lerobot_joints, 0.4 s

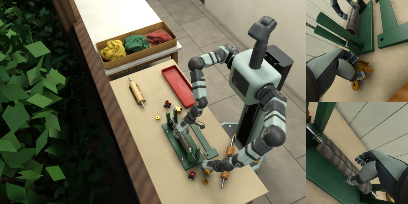R joints 111 -8 56 86 57 14 5, 539 51 104, 0 0 -100, 100 0 0, 56, tips 13 5 104, 18 73 106, 3 74 105, -10 74 102. L joints 122 46 8 99 -9 -13 -87, 498 289 44, 3 -1 -100, -63 78 -3, 27, tips 11 -14 104, 18 -54 106, 3 -54 106, -11 -54 102. Torso joints 735. Base. Camera 914 783 1487, -18 -60 -78, -92 39 -9
{"right_j1.pos": 110.8, "right_j2.pos": -7.9, "right_j3.pos": 56.0, "right_j4.pos": 85.6, "right_j5.pos": 57.2, "right_j6.pos": 14.0, "right_j7.pos": 4.6, "right_grip.pos": 69, "right_thumb_x.pos": 12.6, "right_thumb_y.pos": 4.9, "right_thumb_z.pos": 104.5, "right_index_x.pos": 17.5, "right_index_y.pos": 72.9, "right_index_z.pos": 105.6, "right_middle_x.pos": 3.2, "right_middle_y.pos": 73.6, "right_middle_z.pos": 105.1, "right_ring_x.pos": -10.2, "right_ring_y.pos": 73.8, "right_ring_z.pos": 102.0, "left_j1.pos": 121.6, "left_j2.pos": 45.8, "left_j3.pos": 8.3, "left_j4.pos": 99.0, "left_j5.pos": -9.2, "left_j6.pos": -13.5, "left_j7.pos": -87.0, "left_grip.pos": 34, "left_thumb_x.pos": 11.5, "left_thumb_y.pos": -13.8, "left_thumb_z.pos": 104.4, "left_index_x.pos": 17.6, "left_index_y.pos": -53.5, "left_index_z.pos": 105.8, "left_middle_x.pos": 3.5, "left_middle_y.pos": -53.6, "left_middle_z.pos": 105.9, "left_ring_x.pos": -11.1, "left_ring_y.pos": -53.6, "left_ring_z.pos": 102.3, "t1.pos": 735.2, "forward.pos": 0.0, "left.pos": 0.0, "turn_left.pos": 0.0}

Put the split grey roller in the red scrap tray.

{"right_j1.pos": 107.8, "right_j2.pos": -9.0, "right_j3.pos": 53.9, "right_j4.pos": 84.1, "right_j5.pos": 55.4, "right_j6.pos": 16.2, "right_j7.pos": 4.7, "right_grip.pos": 56, "right_thumb_x.pos": 12.6, "right_thumb_y.pos": 10.1, "right_thumb_z.pos": 104.5, "right_index_x.pos": 17.5, "right_index_y.pos": 68.9, "right_index_z.pos": 105.6, "right_middle_x.pos": 3.3, "right_middle_y.pos": 67.7, "right_middle_z.pos": 105.1, "right_ring_x.pos": -10.2, "right_ring_y.pos": 67.8, "right_ring_z.pos": 102.0, "left_j1.pos": 121.9, "left_j2.pos": 45.8, "left_j3.pos": 8.2, "left_j4.pos": 99.3, "left_j5.pos": -9.1, "left_j6.pos": -13.4, "left_j7.pos": -87.0, "left_grip.pos": 15, "left_thumb_x.pos": 11.7, "left_thumb_y.pos": -43.5, "left_thumb_z.pos": 95.4, "left_index_x.pos": 17.5, "left_index_y.pos": -39.5, "left_index_z.pos": 100.8, "left_middle_x.pos": 3.7, "left_middle_y.pos": -42.3, "left_middle_z.pos": 101.3, "left_ring_x.pos": -9.8, "left_ring_y.pos": -48.6, "left_ring_z.pos": 100.7, "t1.pos": 735.3, "forward.pos": 0.2, "left.pos": 0.0, "turn_left.pos": 0.0}
